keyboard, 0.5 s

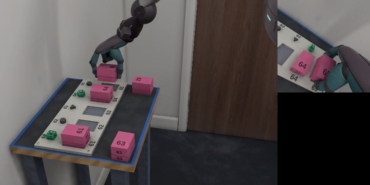R -107 509 930, -2 100 -8, -97 0 23, 55, tips 15 11 124, 23 81 126, 7 81 125, -10 43 56, -22 42 51. Base. Camera 572, -1 53 85, 100 1 0

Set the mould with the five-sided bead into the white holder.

> a2 f33 w10 x15
